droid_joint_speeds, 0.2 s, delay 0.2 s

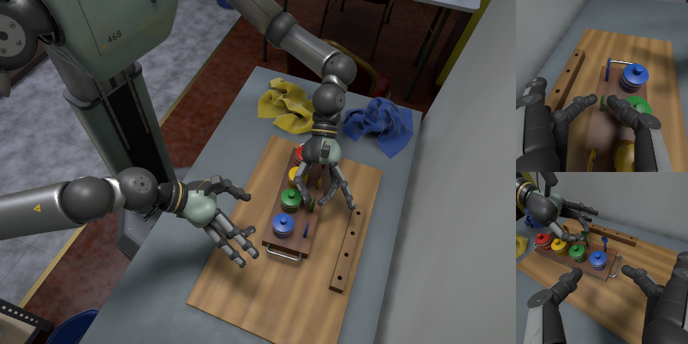R joints 20 59 -33 129 -40 -25 162, 526 -129 998, 60 57 -57, 70 -72 2, 59, tips 0 -39 145, 23 103 129, 0 38 147, -23 102 129. L joints 33 28 -32 93 -62 -20 132, 610 31 924, 36 -69 -63, -90 -42 -5, 14, tips 0 17 145, 23 -85 142, 0 -15 146, -23 -86 141. Torso joints 779. Base. Camera 751 -401 1664, -33 46 -83, 81 59 1

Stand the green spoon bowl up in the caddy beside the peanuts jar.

[0.00, 0.00, 0.00, 0.00, 0.00, 0.00, 0.00, 0.53, 0.000, 0.000, 0.000, 0.000, 0.000, 0.000, 0.000, 0.000, 0.000, 0.000, 0.000, 0.000, 0.04, 0.14, 0.14, 0.29, -0.23, 0.01, 0.33, 0.86, 0.000, 0.000, 0.000, 0.000, -0.017, -0.015, 0.000, 0.000, 0.000, 0.000, -0.024, -0.017, 0.000, 0.000, 0.000, 0.00]
